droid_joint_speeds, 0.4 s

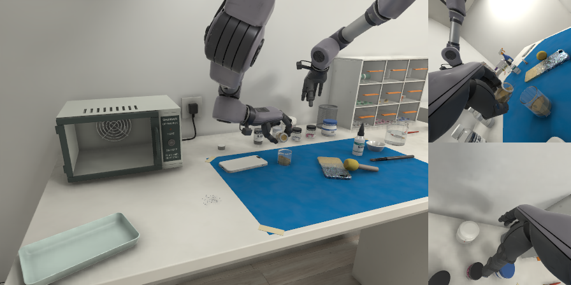R joints 57 -23 2 135 32 -131, 615 94 138, 0 0 -100, 100 0 0, 96, tips 15 -12 123, 26 105 124, 5 106 125, -16 106 122, -40 102 103. L joints -15 24 85 105 -59 -114, 332 224 75, 38 -44 -81, -26 79 -55, 28, tips 15 -25 124, 22 -68 125, 5 -69 125, -12 -42 56, -28 -39 51. Torso joints 689. Base. Camera -568 332 373, 93 12 -34, 12 -99 0

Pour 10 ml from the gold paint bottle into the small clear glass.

[0.00, 0.00, 0.00, 0.00, 0.00, 0.00, 0.00, 0.000, 0.000, 0.000, 0.000, 0.000, 0.000, 0.000, 0.000, 0.000, 0.000, 0.000, 0.000, 0.000, 0.000, 0.000, -0.07, 0.01, -0.08, 0.33, 0.04, -0.67, 0.86, 0.000, 0.000, 0.000, 0.000, 0.000, 0.000, 0.000, 0.000, 0.000, 0.000, 0.000, 0.000, 0.000, 0.000, 0.000, 0.000, 0.000, 0.000, 0.000]
